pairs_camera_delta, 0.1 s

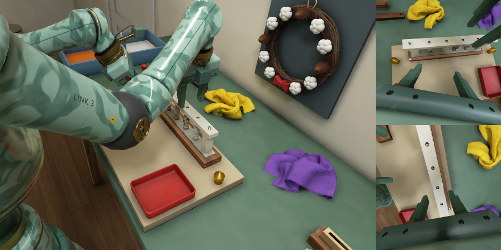R 9 -66 714, -10 73 68, 85 -30 44, 49. L -126 -94 749, 46 60 65, 22 63 -74, 79. Base. Camera 561, 5 -77 -63

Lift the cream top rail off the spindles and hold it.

R: position x=-15 y=-12 z=+21 rotation rx=+0.8 ry=-0.3 rz=+0.5 | L: position x=+15 y=+25 z=-15 rotation rx=+3.0 ry=+2.8 rz=-11.7 grip=+9 | base forward=+0 left=+0 turn_left=+0.0
